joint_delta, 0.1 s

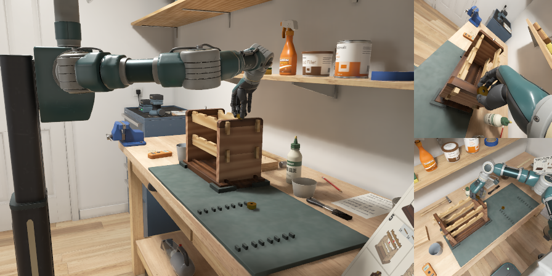R joints 93 42 -86 76 119 -73 -53, 597 -114 279, 0 0 -100, 9 100 0, 18, tips 14 31 124, 25 61 125, 3 67 125, -12 59 121, -28 61 109. Torso joints 807. Base. Camera -13 -1171 448, 41 89 -21, 91 -41 1

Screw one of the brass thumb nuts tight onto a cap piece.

R500503501508487516533485t507540478i495479491m502482493r500500500l500500500 B500500500
